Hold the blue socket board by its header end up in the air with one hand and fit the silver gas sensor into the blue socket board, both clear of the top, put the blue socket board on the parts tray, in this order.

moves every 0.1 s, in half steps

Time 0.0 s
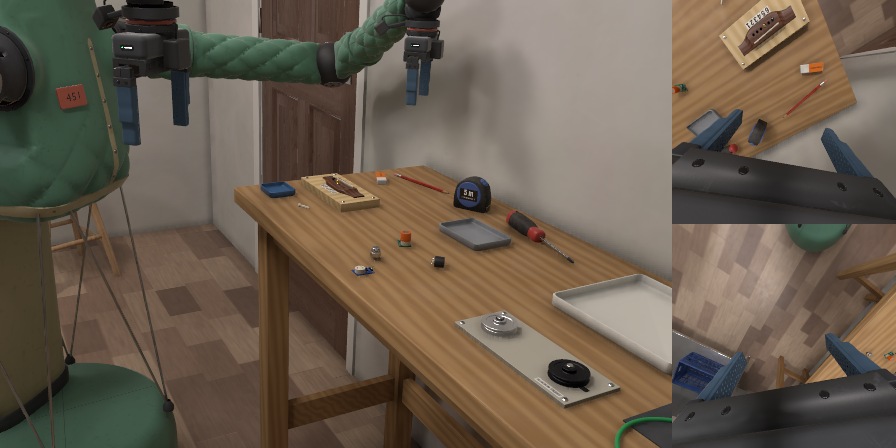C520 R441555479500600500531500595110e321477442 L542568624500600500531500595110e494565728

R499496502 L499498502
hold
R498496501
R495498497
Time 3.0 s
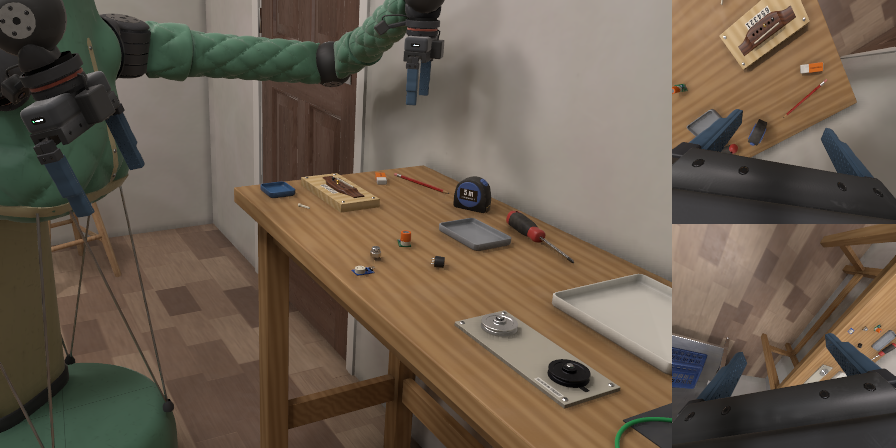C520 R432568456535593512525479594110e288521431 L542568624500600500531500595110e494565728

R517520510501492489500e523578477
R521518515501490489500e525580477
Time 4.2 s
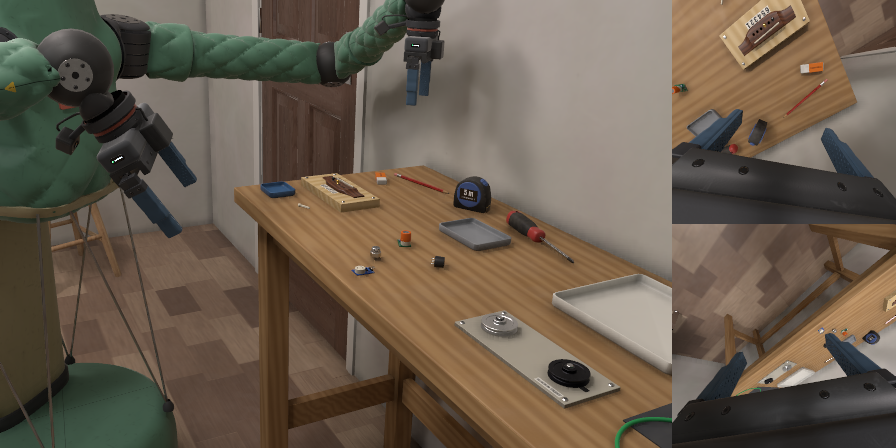C520 R452577470550583523496476597110e304552423 L542568624500600500531500595110e494565728

R539498546496486491500e563534488
R534496543496486491500e558526491
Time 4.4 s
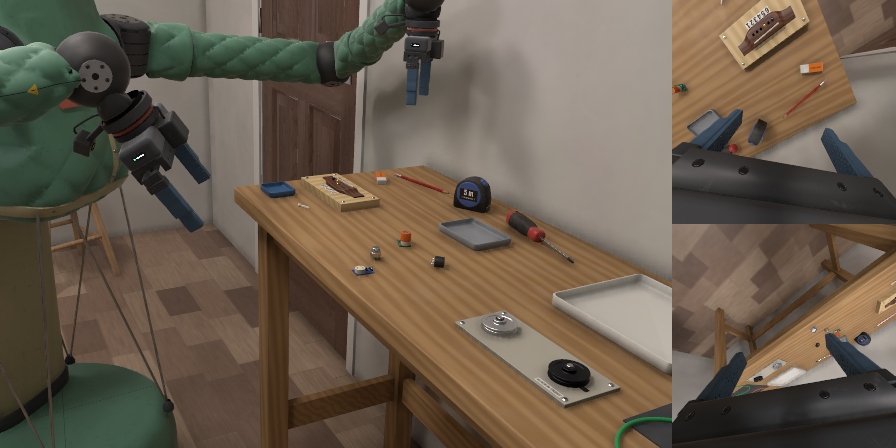C520 R456577475552582525490477597110e310555422 L542568624500600500531500595110e494565728

R531494541496488491500e554522492
R530494542496488491500e552520493
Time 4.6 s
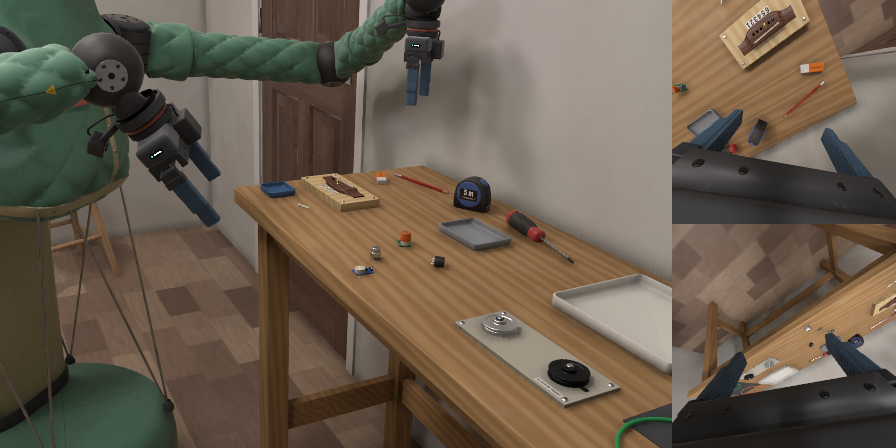C520 R460577479553581526484479597110e315556421 L542568624500600500531500595110e494565728

R530490542496488491500e554518494
R530490542496488493500e554514494
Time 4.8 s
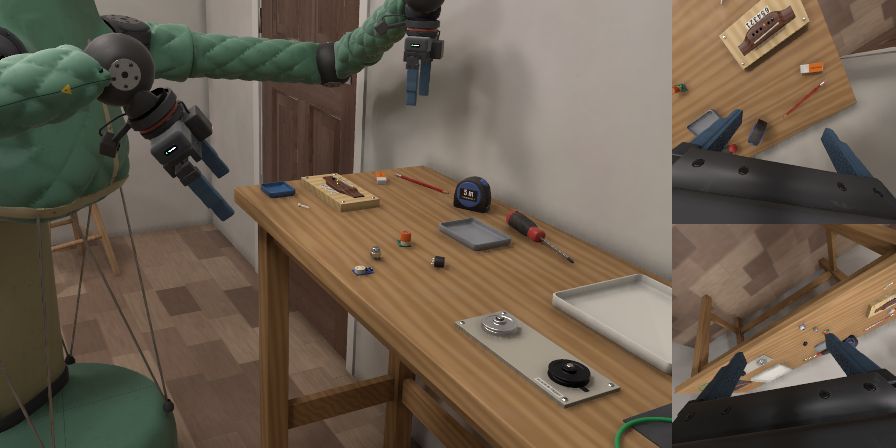C520 R463576484554579527479481596110e319558421 L542568624500600500531500595110e494565728

R527490540496488493500e550508495
R524490537494488493500e551506497
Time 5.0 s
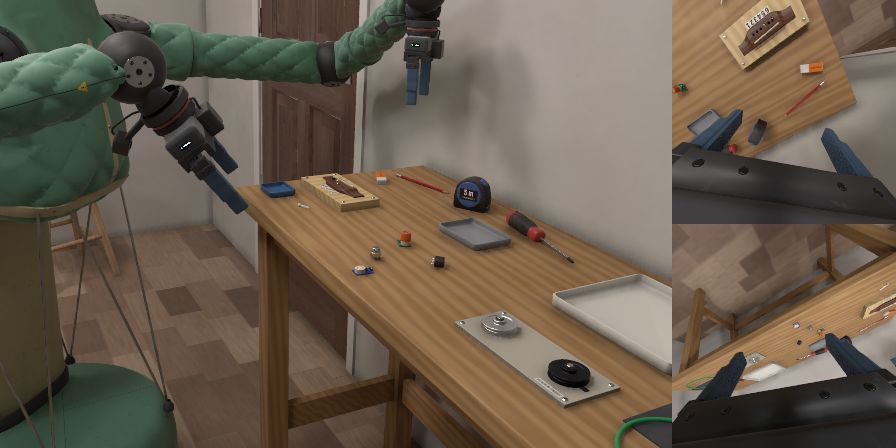C520 R466575488555578528475483595110e324558420 L542568624500600500531500595110e494565728

R522490536494490493500e551506499
R519490534495490495500e547504498
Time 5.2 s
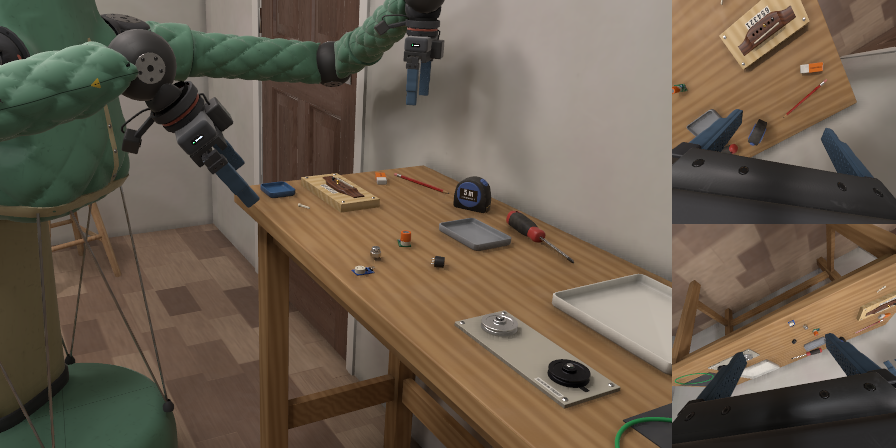C520 R469575491556578529471486595110e328558420 L542568624500600500531500595110e494564728

R517490533497492495500e543504499
R516490531497492495500e541504500
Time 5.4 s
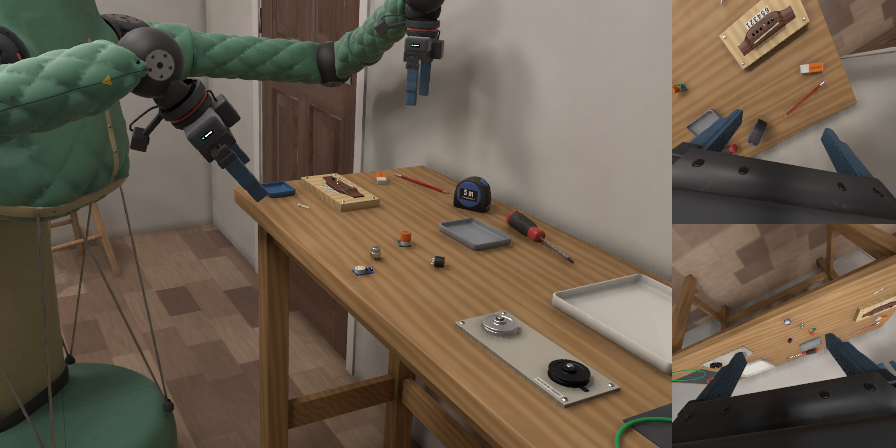C520 R471574495556577529467488594110e331558420 L542568624500600500531500595110e494565728

R513490528495492495500e532500498
R512490524495494495500e533496500
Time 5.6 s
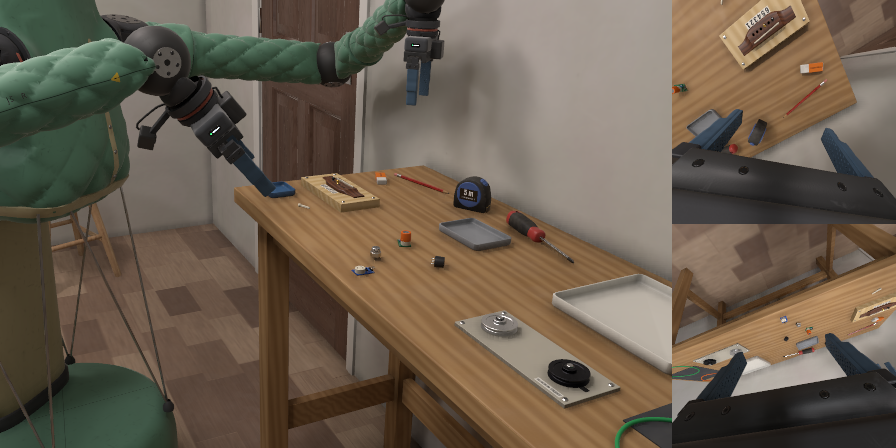C520 R473573497557577530464490593110e334558420 L542568624500600500531500595110e494565728

R510492522497494497500e531500500
R507492519497496497500e529506501
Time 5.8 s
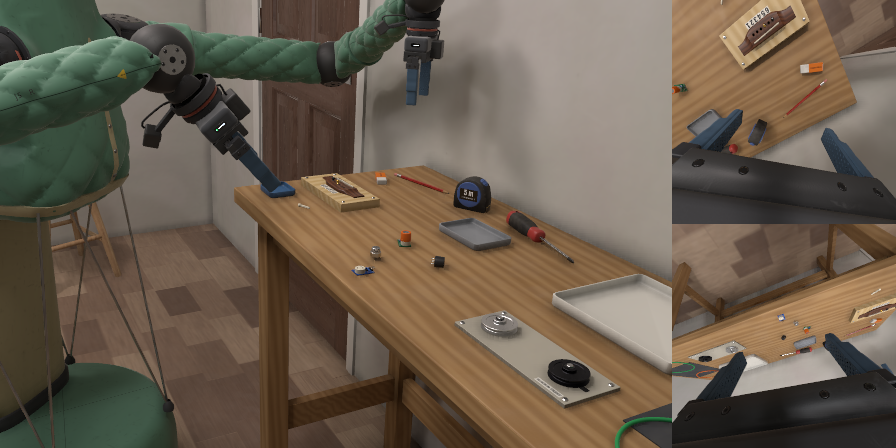C520 R474573499557576530462492592110e336557420 L542568624500600500531500595110e494565728

R506494515498496499500e527502501
R505494511498496499500e518500499
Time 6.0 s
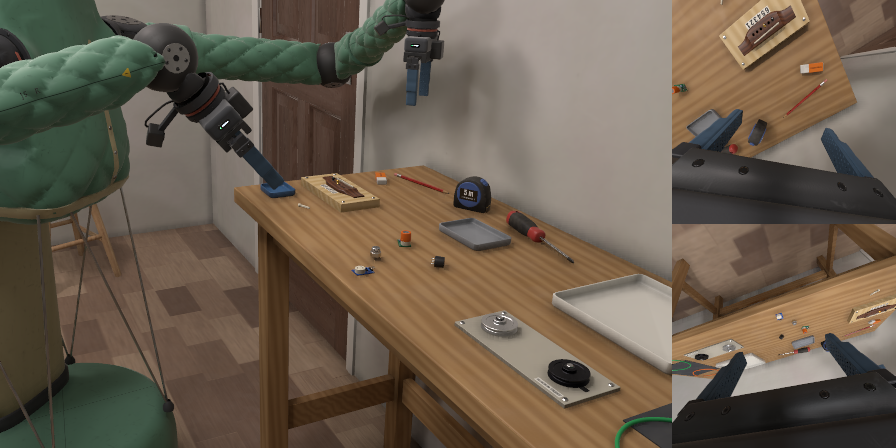C520 R475573501557576530461493592110e338557420 L542568624500600500531500595110e494565728

R503494510
hold
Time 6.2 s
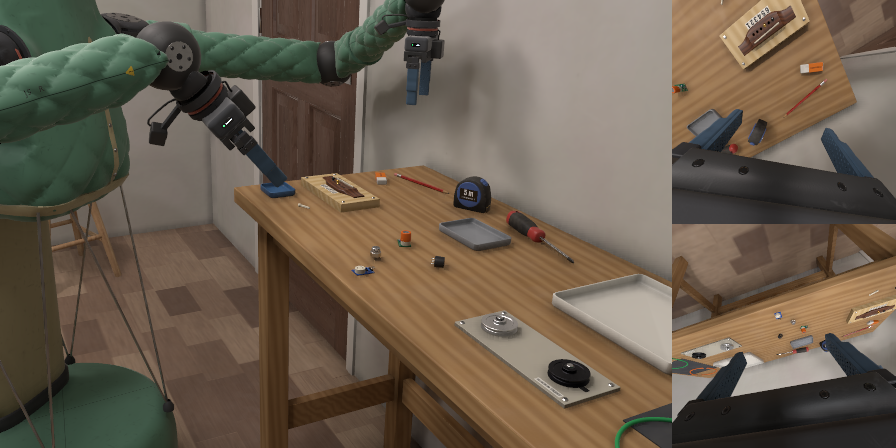C520 R475572502557576530460494591110e339556420 L542568624500600500531500595110e494564728

R499496504
hold
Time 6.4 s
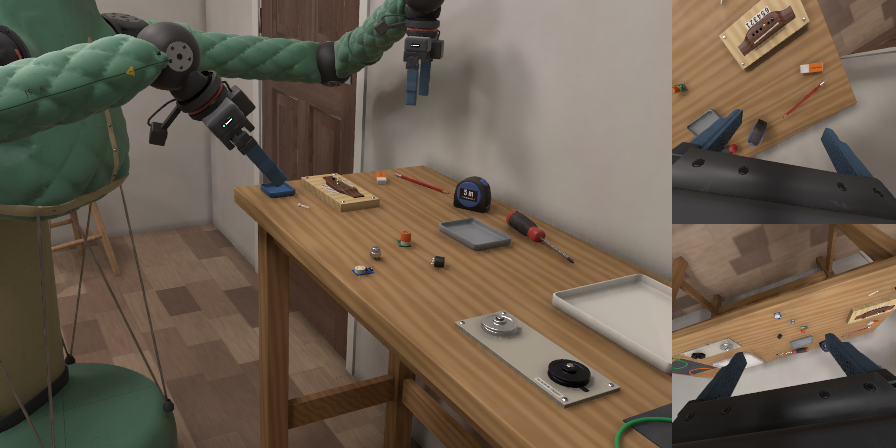C520 R475572502557576530460494591110e339556420 L542568624500600500531500595110e494564728

hold
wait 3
R497494505
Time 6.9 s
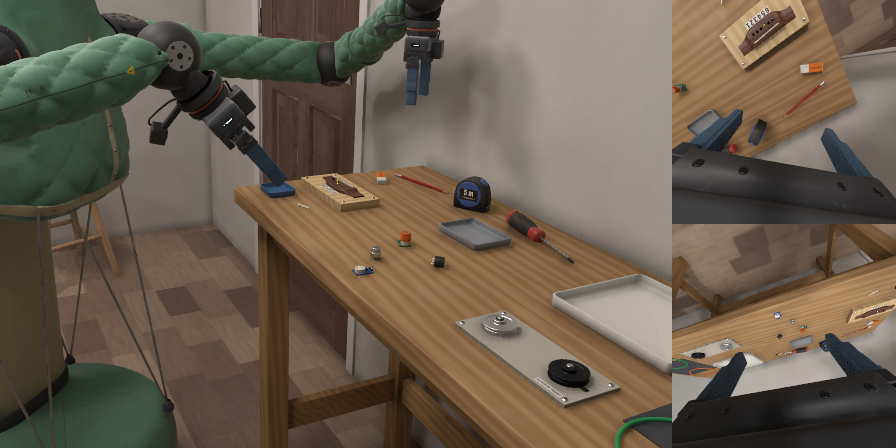C520 R475572502557576530460494591110e339556420 L542568624500600500531500595110e494564728

hold
hold
hold
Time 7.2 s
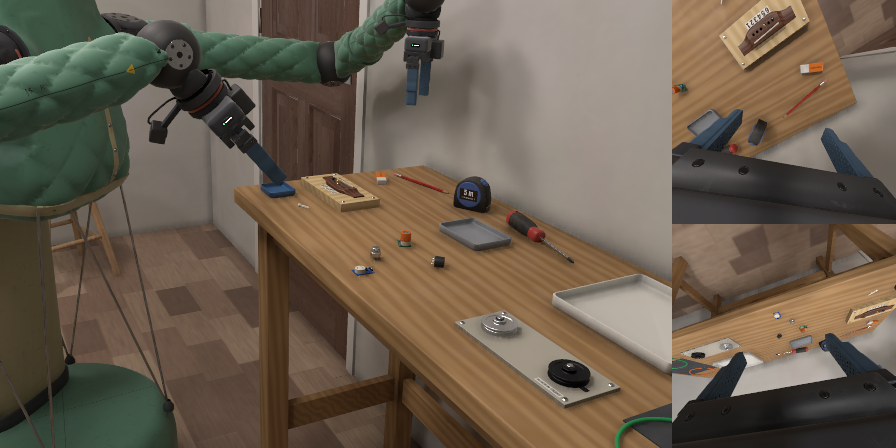C520 R475572502557576530460494591110e339556420 L542568624500600500531500595110e494564728

R503498505499500498495 L496500491500506500500
R508502508499500498481 L492502477500516500492e509490485
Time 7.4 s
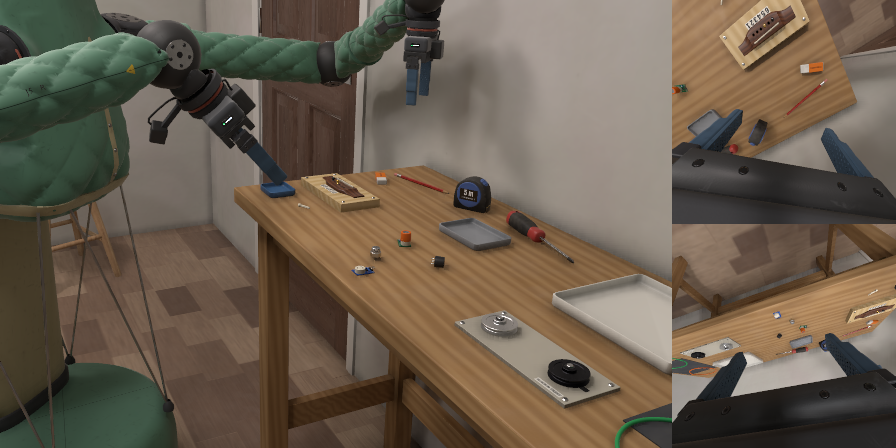C520 R475572503557576530460494591110e340556420 L542568623500600500533500595110e494564728

R518508514 L486508456500530500500e514470476
R528512522498500499460 L481512437499544498483e517450471
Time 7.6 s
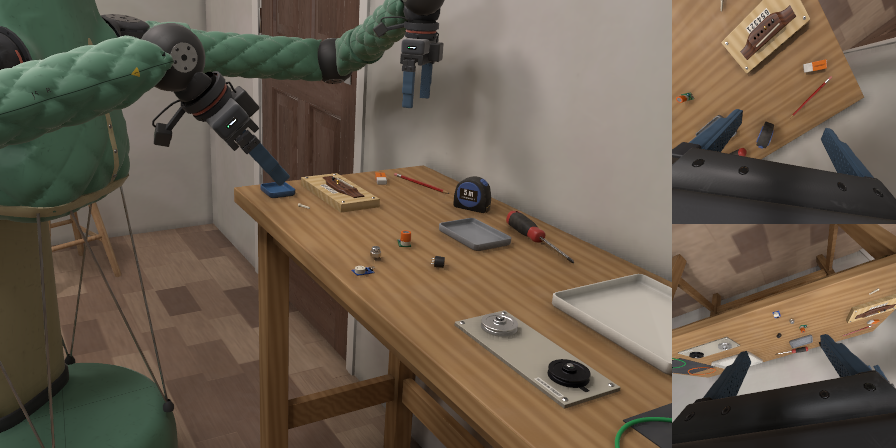C520 R477573504558576530460494591091e342558420 L541569619500600500542500591110e495561726

R539518529498502499475 L475518411498558499500e522432457
R548524535498502499472 L471522396498568499474
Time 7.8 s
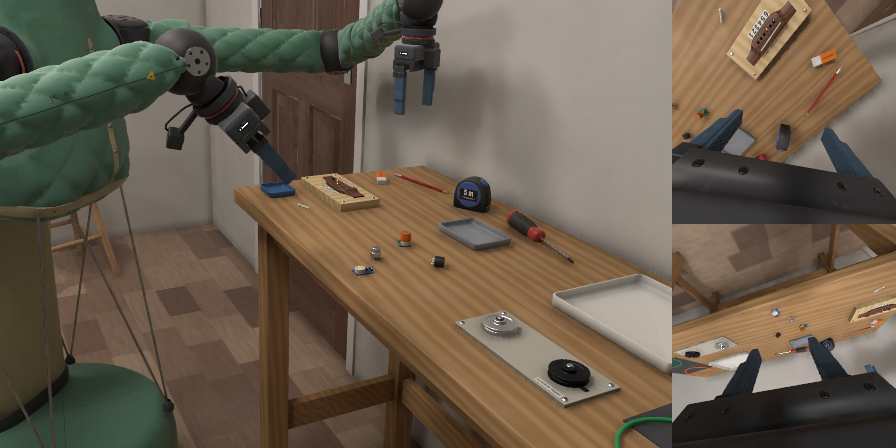C520 R481575506558576529460495592066e348559421 L538572609500600500560500580110e497554723

R551524536 L470522392498570501500
R551526538499500498495e574518514 L469526388498574501465e527468412
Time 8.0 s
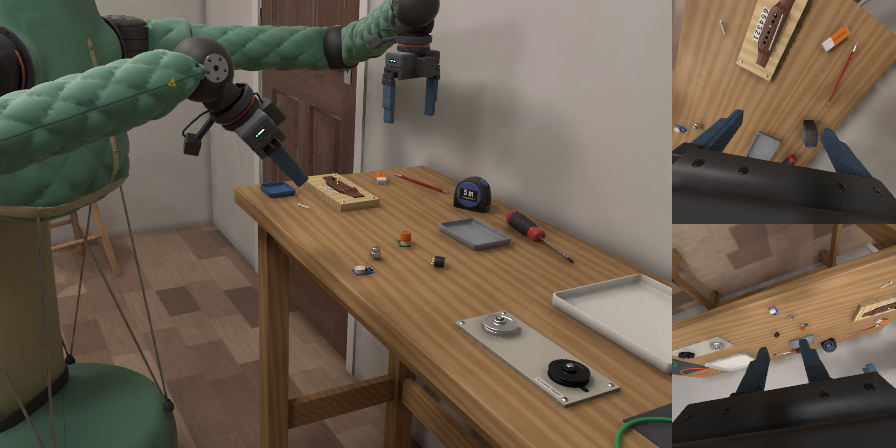C520 R487578510558576529461496592042e355561422 L535574598500600500578500562098e500553714

R544520534499502496500 L469524388498574499500e525466415
R532512527 L469520388497574497490e525494405
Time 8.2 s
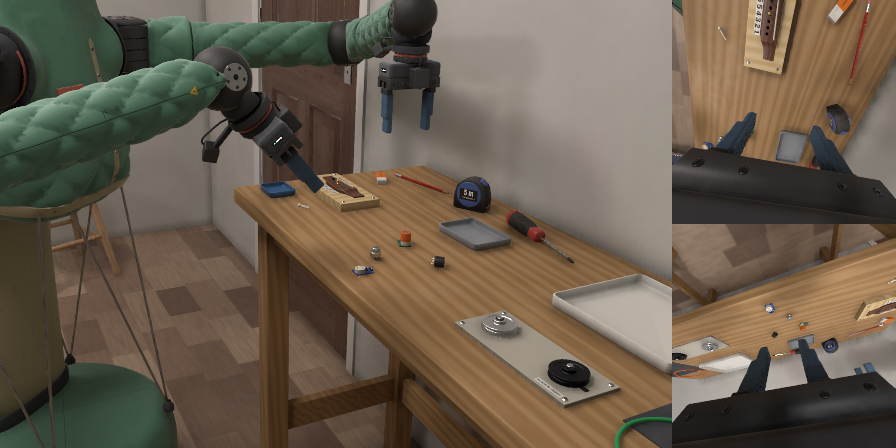C520 R492581513559575528461496592040e361562423 L533577586500600499592500539075e503548706

R519508518 L467526389498574501500e524520394
R513504511 L470526392498572501491e518516396
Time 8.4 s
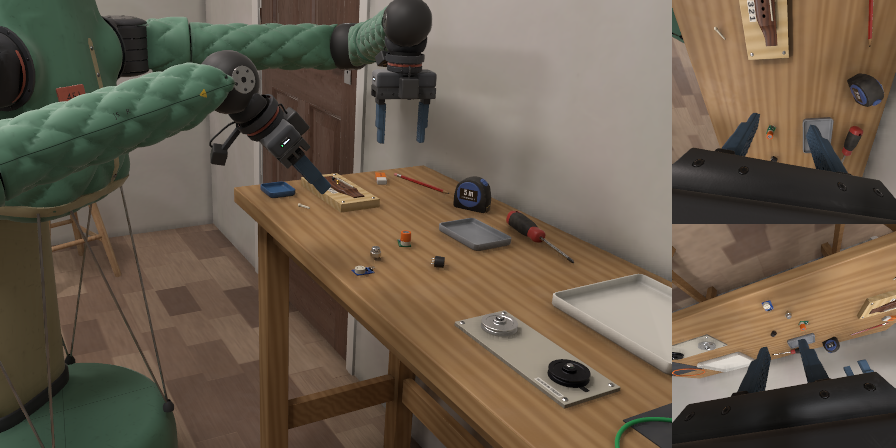C520 R495582515560575528461496592040e364563424 L529580574500600499599500512066e505549696

L469530388498572499500e515518391
R501498504 L469530388498572499491e510518390
